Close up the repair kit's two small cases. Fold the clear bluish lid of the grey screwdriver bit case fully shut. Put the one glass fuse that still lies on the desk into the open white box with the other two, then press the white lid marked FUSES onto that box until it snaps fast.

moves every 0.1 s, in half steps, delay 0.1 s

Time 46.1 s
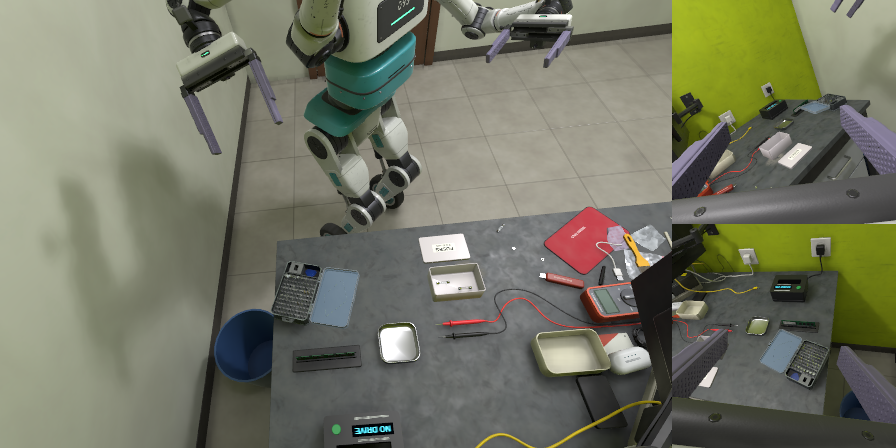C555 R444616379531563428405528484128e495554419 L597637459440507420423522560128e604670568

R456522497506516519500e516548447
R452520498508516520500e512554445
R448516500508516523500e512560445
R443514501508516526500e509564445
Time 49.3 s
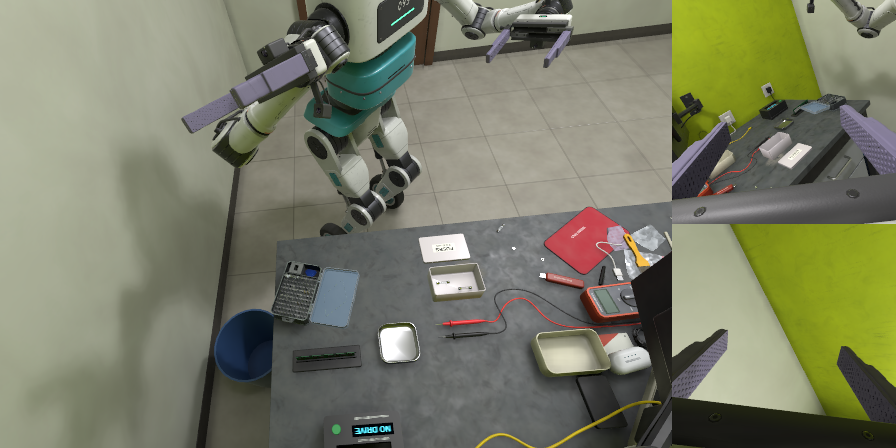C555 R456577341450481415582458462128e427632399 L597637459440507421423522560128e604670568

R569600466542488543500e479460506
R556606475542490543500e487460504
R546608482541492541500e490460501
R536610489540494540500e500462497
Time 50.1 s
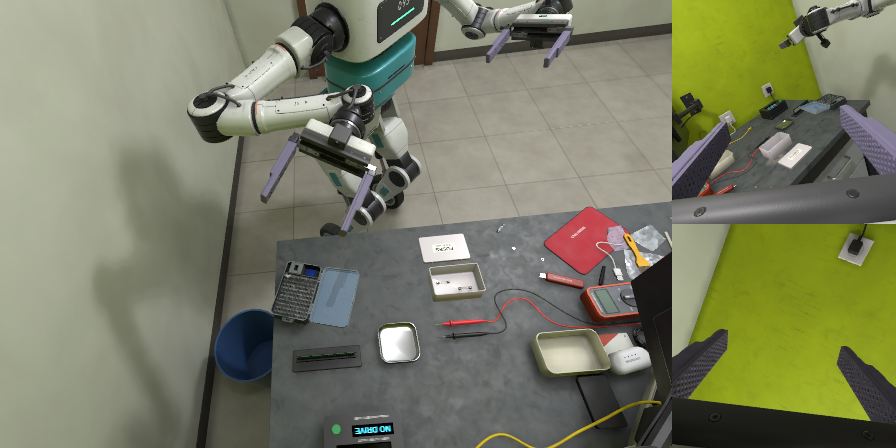C555 R475623334464509407588537469128e425614399 L597637459440507420423522560128e604670568

R495586515531500531500e513474491
R491580517529500528500e512490492
R487572518525500526500
R485562519523500525500
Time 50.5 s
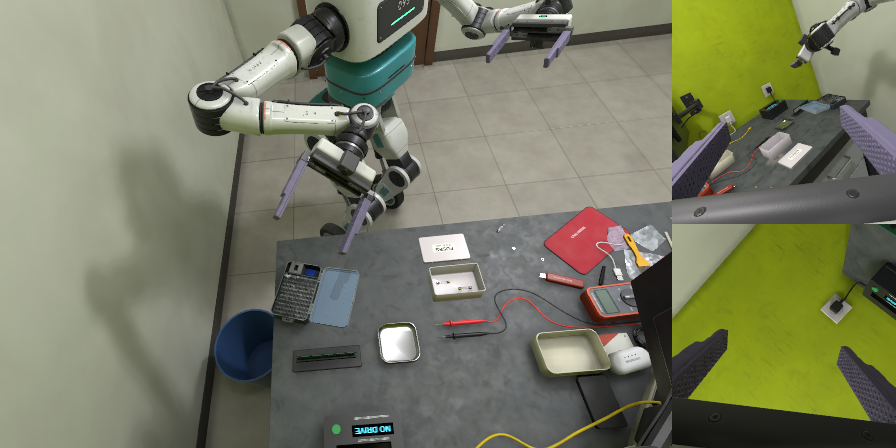C555 R474641337460520410576562480128e428609397 L597637458440507420423522560128e604670568

R485556519520502522500
R485548519518502519500
R485540516516502518500
R485534516515502516500
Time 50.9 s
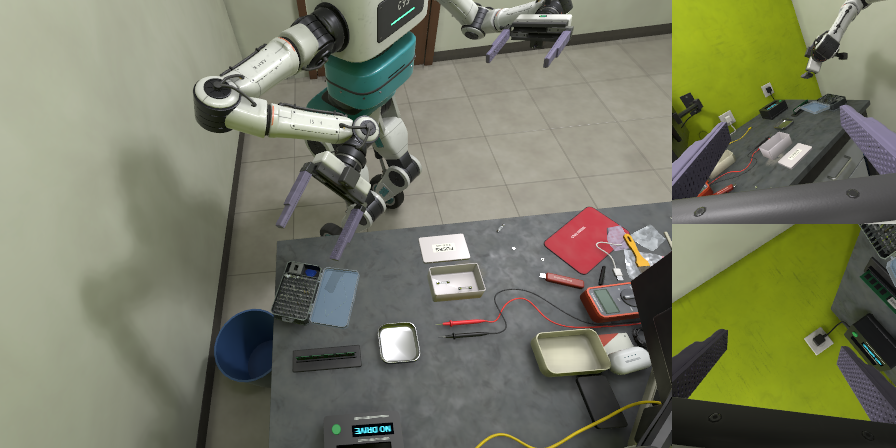C555 R470653342456525414564576489128e432606395 L597637458440507420423522560128e604670568

R487528512511500512500
R490520510508500509500
R491514508507502507500
R497508506
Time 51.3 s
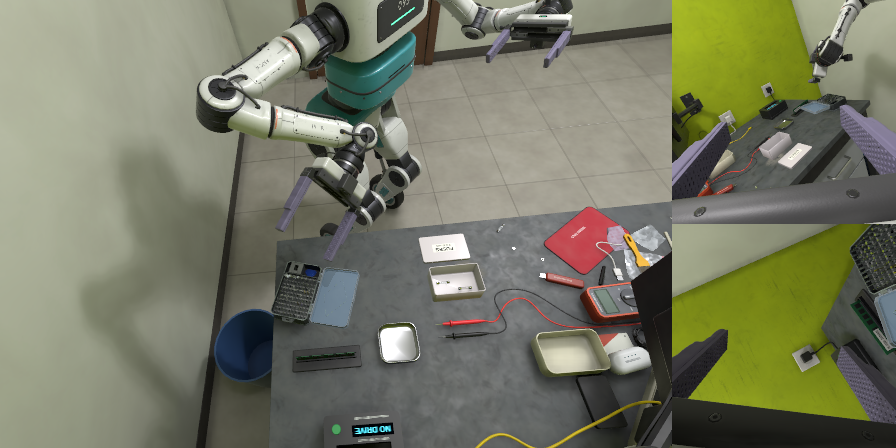C555 R468658344453527416557582495128e433605394 L597637459440507421423522560128e604670568

R499504501501500501500
hold
R500500500
hold
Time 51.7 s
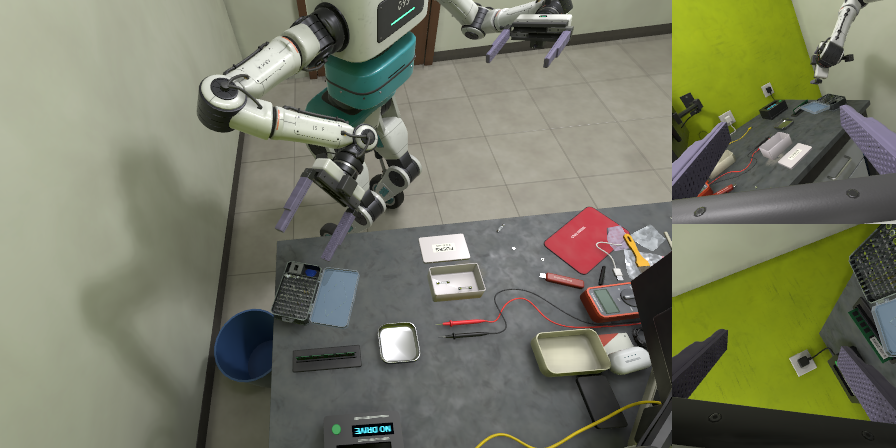C555 R467659345452528417555583496128e434605394 L597637459440507421423522560128e604670568

hold
hold
R497502500501500501500
R496502501505500506500
R494502500508498509500
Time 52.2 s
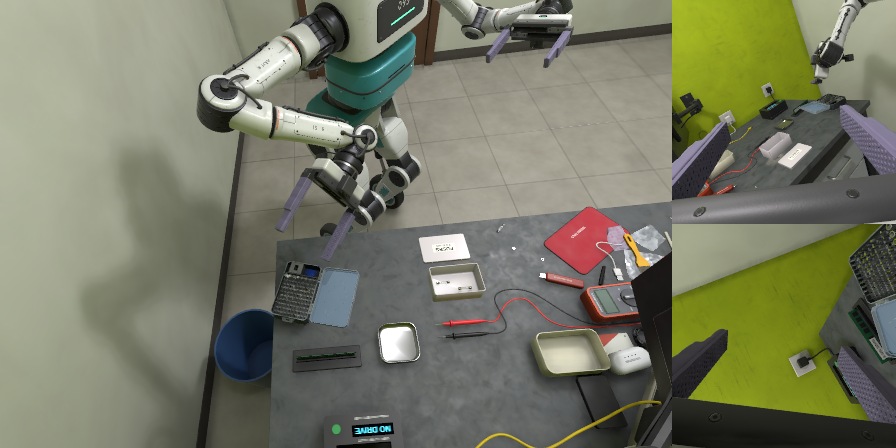C555 R467659345452528417554584497128e433605394 L597637459440507421423522560128e604670568

R492502500511496512500
R489506502514496515500e490500507
R487508504516496518500
R487508504519494520500
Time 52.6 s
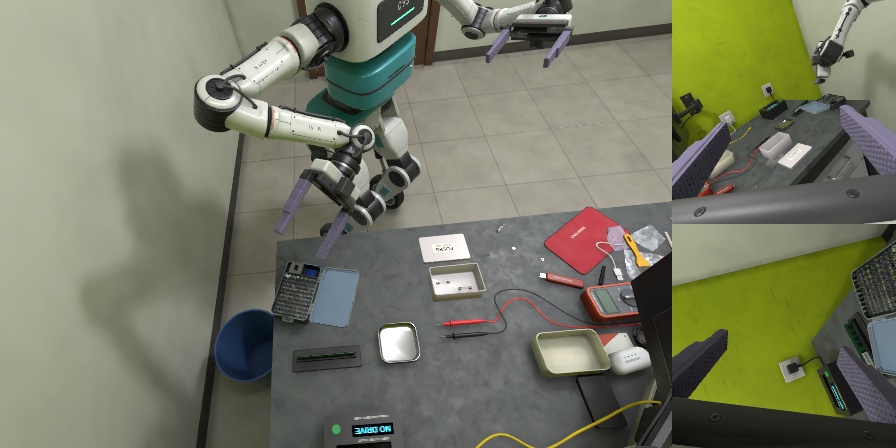C555 R465660345451531419544589508128e431606396 L597637459440507421423522560128e604670568

R486512505523494522500
R488516505526492525500e487504507
R490518507527488526500e484506509
R493522510530486527500e484510509
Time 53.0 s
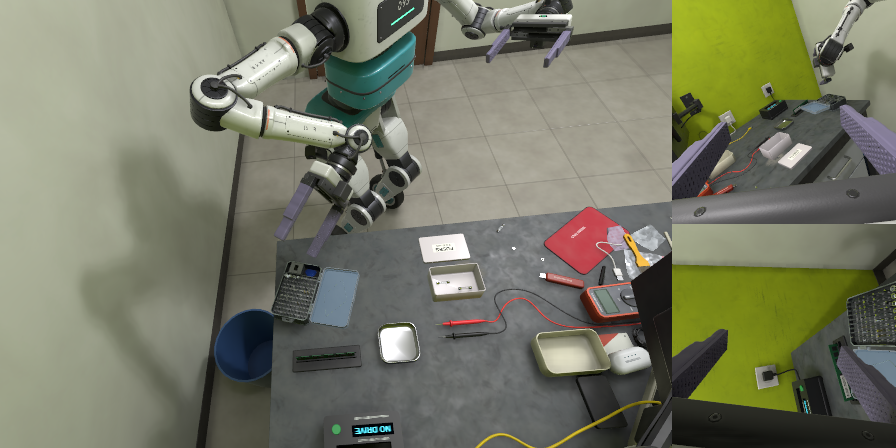C555 R462664346450538422526593528128e428607398 L597637458440507421423522560128e604670568

R497524511533484527500e484514509
R502528511534482528500e487518507
R508528512536478527500e491520505 Le500502500
R512532513537476528500e493524504
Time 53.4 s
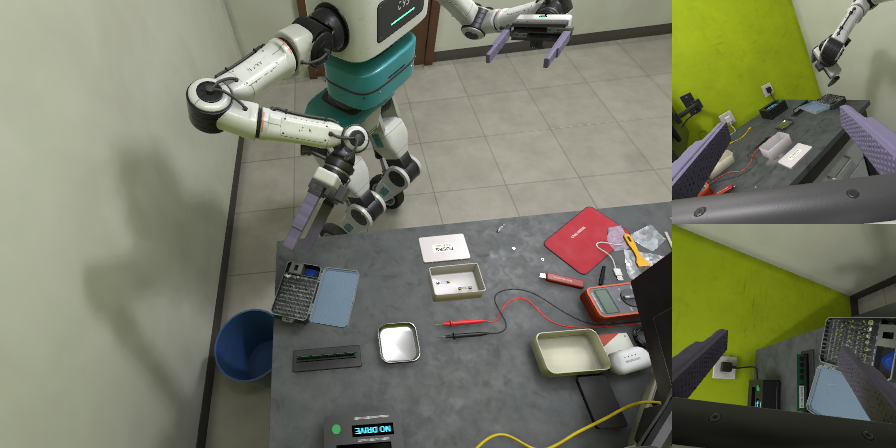C555 R462670349452547426501584554128e425611399 L597637458440507421423521560128e604670568

R519530515537472528500e491522503
R523532516537468528500e499520501
R531530515534464525500e500518500 Le499500501
R533530515534462525500
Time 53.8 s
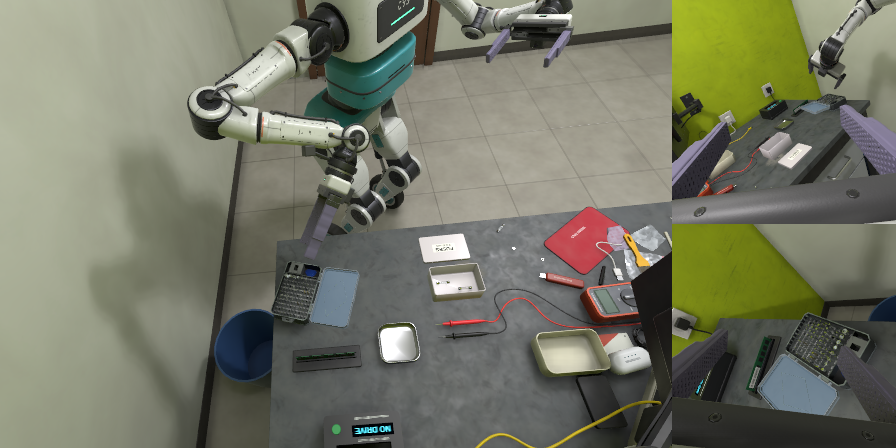C555 R467677352458558430470564571128e424615400 L597637459440507420423522560128e604670568

R541526514533460527500
R542524516530460527500
R543520514527460524500e509516492
R545516513523460522500e510508490
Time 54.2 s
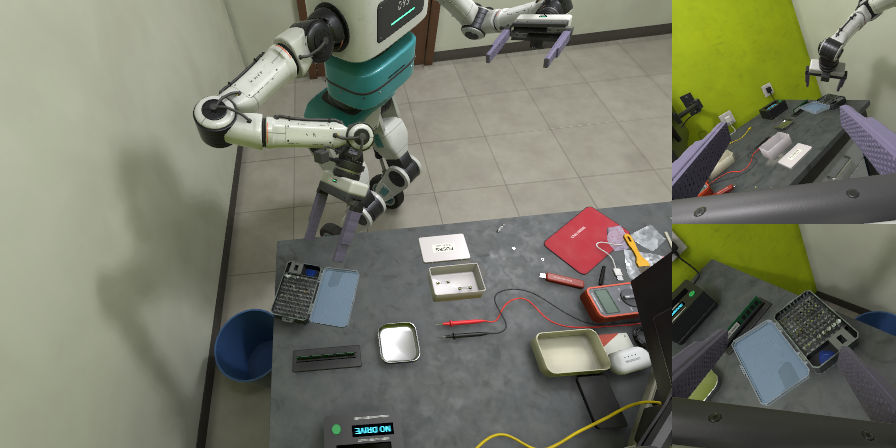C555 R476682356466566433438537569128e426620398 L597637458440507421423522560128e604669568

R543512511521460519500e512506492
R541512511519460520500e509504492
R538508511516464520500e512502489
R536504510514466517500
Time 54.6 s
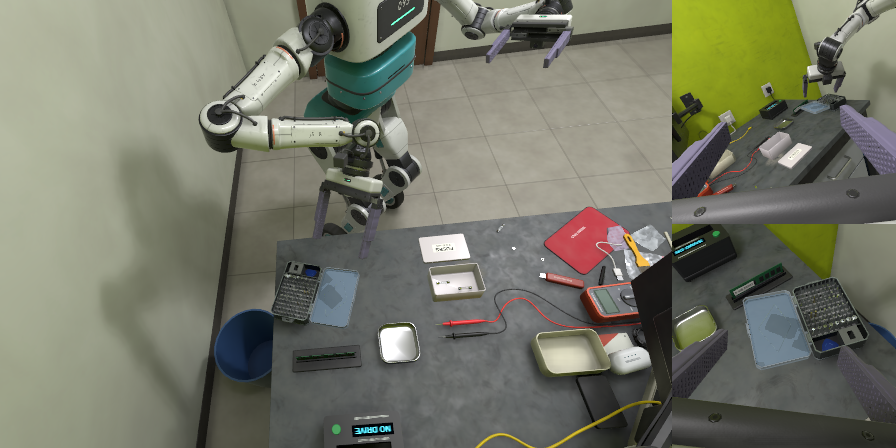C555 R486684358475571434415517551128e429621396 L597637458440507421423522560128e604670568

R532504508511470515500
R525504507509474513500
R523500504508478512500
R520500504505482509500e507494493
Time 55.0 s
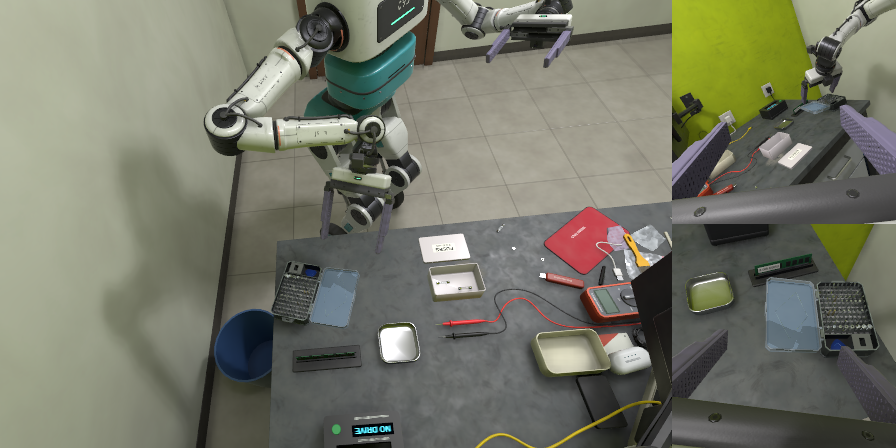C555 R492685360480574435406504533128e431623395 L597637459440507420423522560128e604670568

R514500503503486506500
R507498502503492503500
R501500501
hold
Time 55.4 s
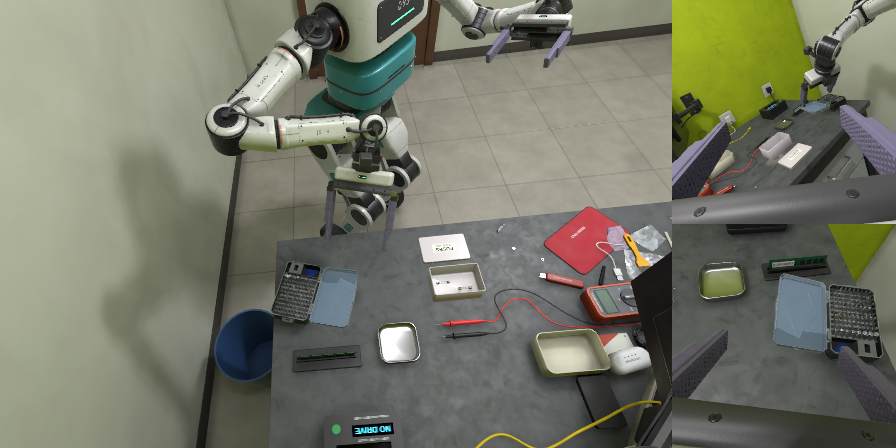C555 R494685360483574436403500526128e432622395 L597637459440507421423522560128e604670568

hold
R503518500500498500460
R504534502500496500460
R501542501500496500460
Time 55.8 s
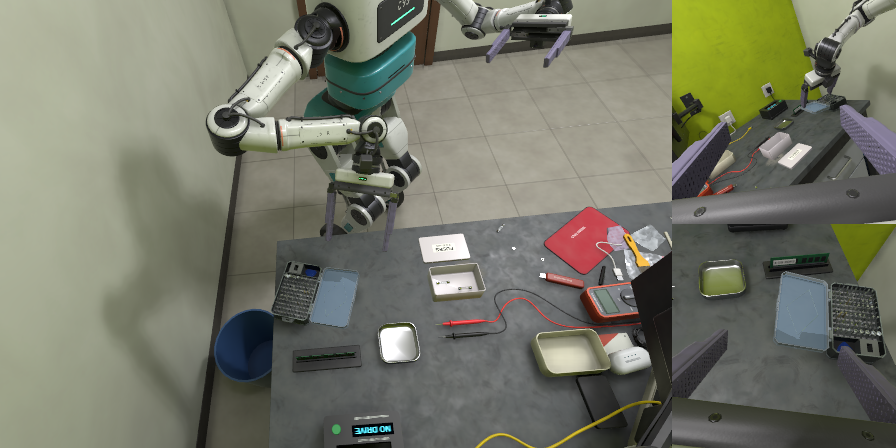C555 R494688360484574435403500525128e432623394 L597637459440507421423522560128e604670568

R500544500
R501548499500498500460
R500552494500498500460
R498560489500498500460
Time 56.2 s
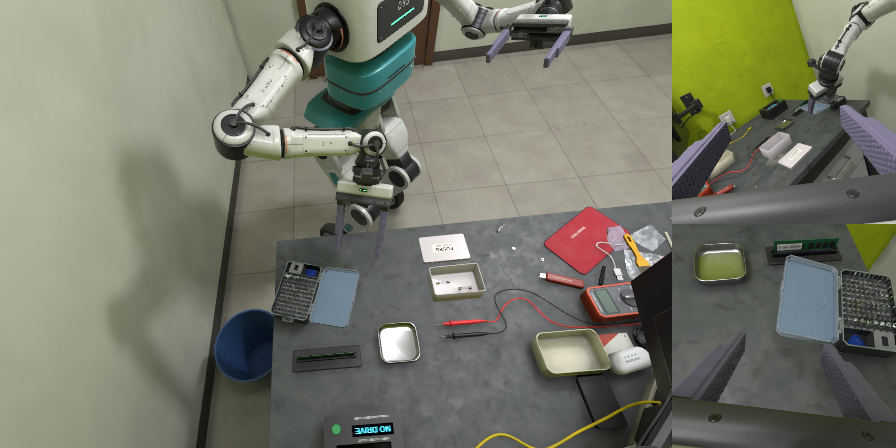C555 R494699360484574435403500523067e434626394 L597637459440507420423522560128e604670568

R496564484500498500460
R497552479500500500460
R495534474500500500473
R494524473
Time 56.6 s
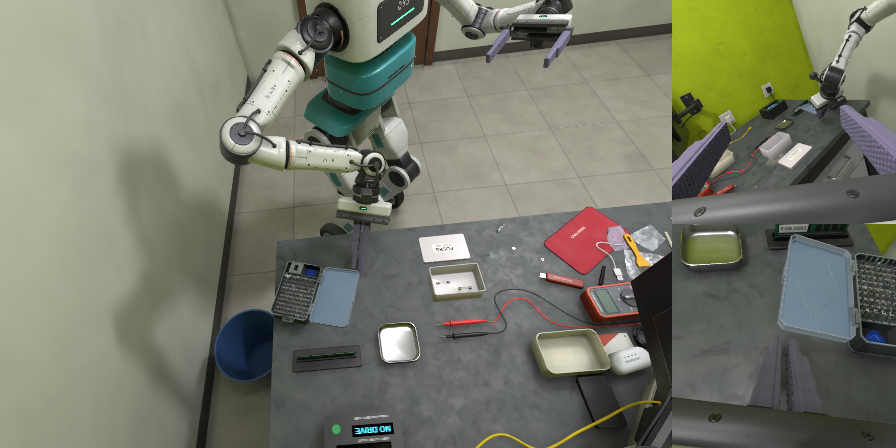C555 R493710355484574435403499523000e436629394 L597637458440507420423522560128e604670568

R492516474
R495498483
R496478496
R493460501
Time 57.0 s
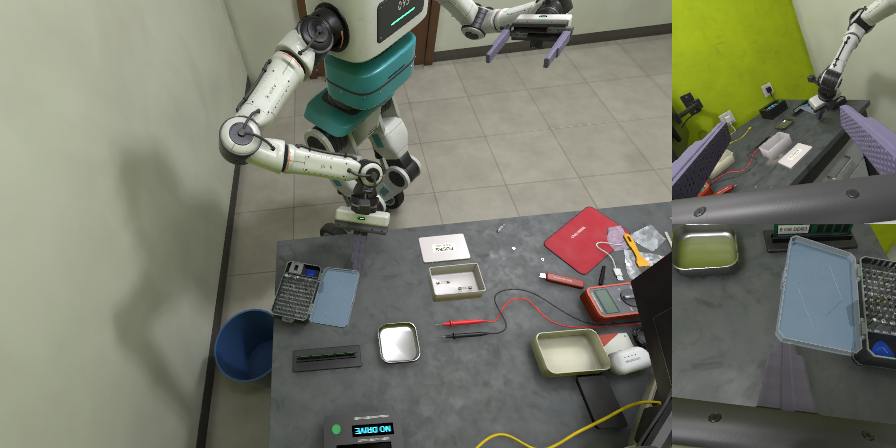C555 R492710351484574435403500523000e434628394 L597637458440507421423522560128e604670568

R486452502
R477452505
R471456507
R464462509
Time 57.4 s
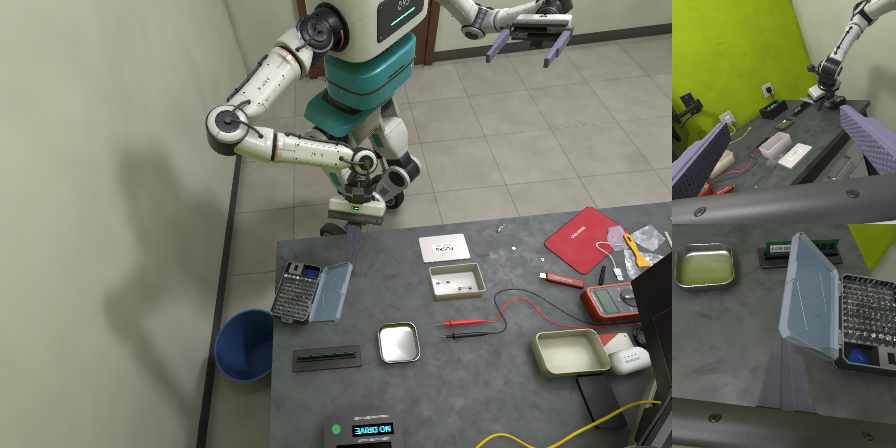C555 R488700352485574435403500523000e428621397 L597637459440507421423522560128e604670568

R460468507
R456472506501500499500
R450476502504500499500
R445478491507500499500
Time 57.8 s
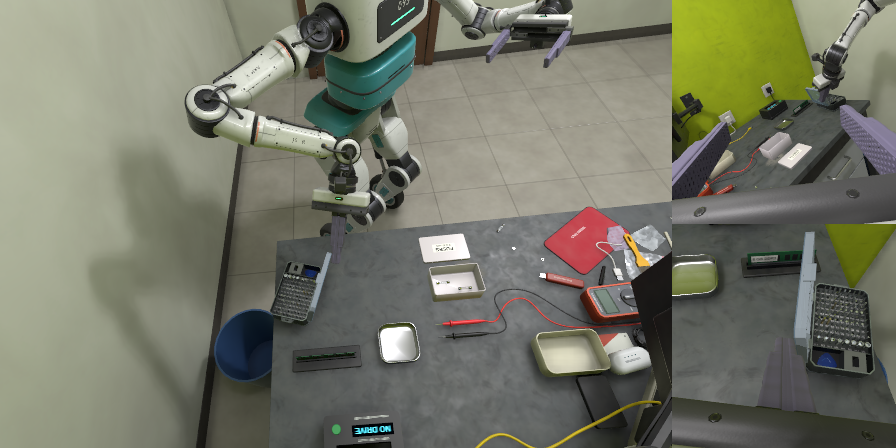C555 R478693354485575436403500522000e419612404 L597637459440507421423522560128e604670568

R444480481511498498500
R440486474514498498500e461458550
R436492469516498496500e464468550
R435502471516498496500
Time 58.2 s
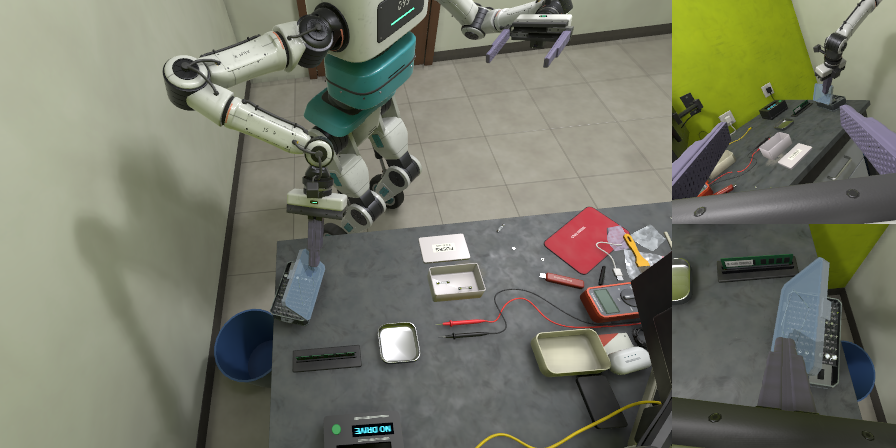C555 R465690348488582444402500521000e411603414 L597637459440507421423522560128e604670568

R436512475514498498500
R443524482511498498500
R452532487509500497500
R468532495504500499500
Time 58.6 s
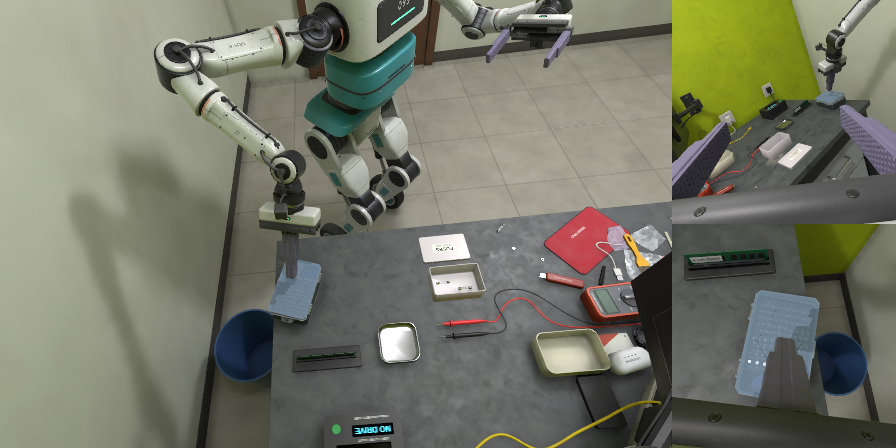C555 R452695344490587451402500520000e409599419 L597637459440507421423522560128e604670568

R480528499
R489524500
R493524501
R496522501
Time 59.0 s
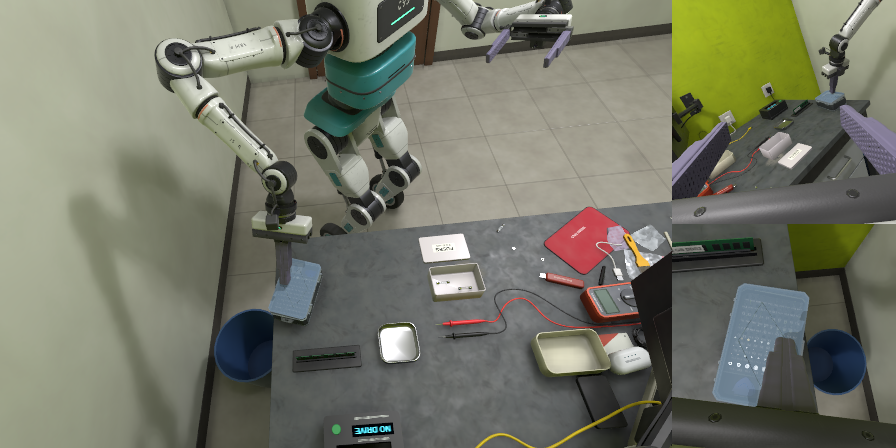C555 R449701344490587451402500520000e409599418 L597637459440507421423522560128e604670568

R494520503
R497516500
R499512501
R499512501503500500500
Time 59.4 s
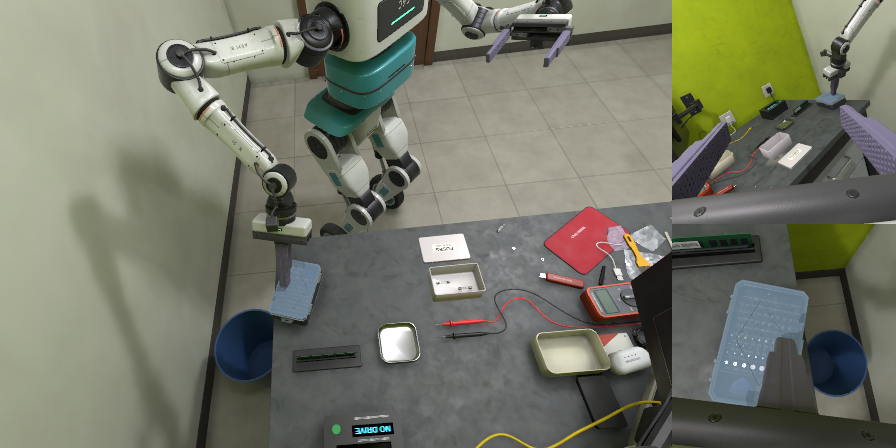C555 R449702344490586451402500520000e410599417 L597637459440507420423522560128e604670568

hold
hold
R499490501501494501500
R506468503501488501510
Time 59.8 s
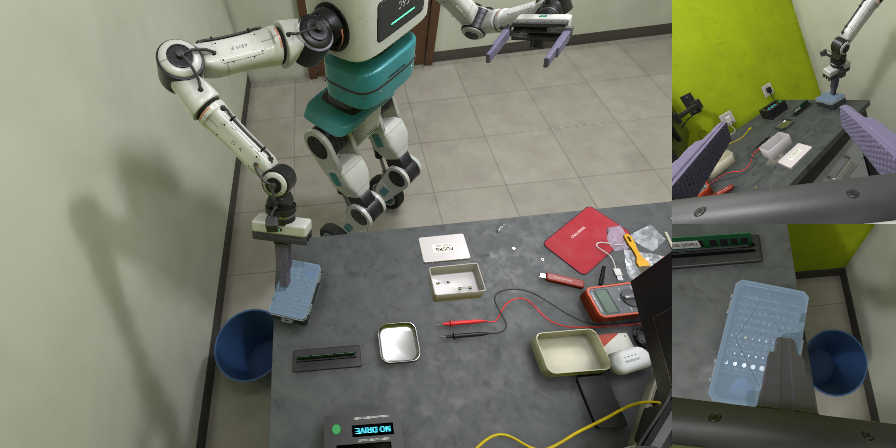C555 R448701344491587451402500518000e409599418 L597637458440507421423522560128e604670568

R539458510500482500508e491492517
R574464521499478499511
R594478525499478499500
R601490526500480500517
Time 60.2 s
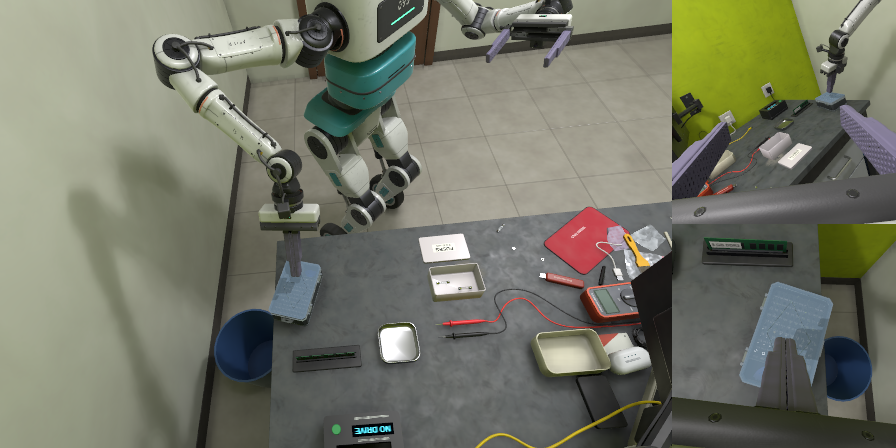C555 R462694348499587450400500503006e409598419 L597637459440507421423522560128e604670568

R604494529500482500500
R604494529500482500516
R601496529499480499500
R602496528499480499506
